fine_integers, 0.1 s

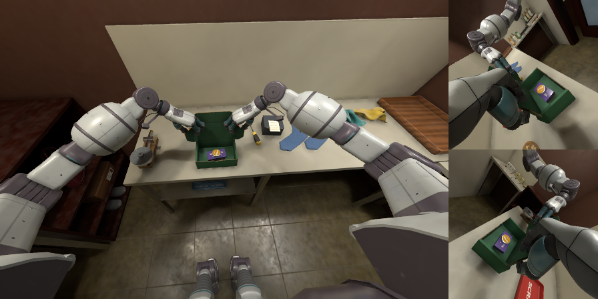R 630 -117 174, 20 14 -97, -16 98 11, 29, tips 21 35 152, 30 81 153, 6 88 154. L 632 111 176, 21 -14 -97, 16 98 -11, 26, tips 21 -37 151, 30 -79 152, 6 -88 153. Base. Camera 109 -6 733, 58 -5 -81, -9 -100 0
63042,-11715,17378,-2138,29179,1861,2862,2115,3512,15162,2980,8075,15312,579,8753,15397,63182,11128,17590,2186,29075,-1841,2567,2127,-3747,15094,2970,-7859,15222,618,-8848,15322,0,0,0

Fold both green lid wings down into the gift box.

62593,-11462,17393,-708,29173,1974,2604,2213,3701,15171,2982,8126,15305,553,8559,15367,62669,10747,17707,752,29058,-2057,1378,2273,-4479,14999,2971,-7598,15256,601,-8357,15236,5,-10,2
